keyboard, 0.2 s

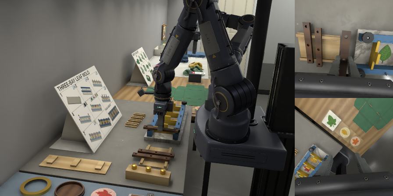R 261 258 1690, 0 100 0, 83 0 56, 57. L 71 477 1079, 0 100 0, 22 0 97, 19. Base. Camera 570, 1 31 95, 100 -3 0

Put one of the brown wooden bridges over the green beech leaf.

L> d11 r1 w52 x19
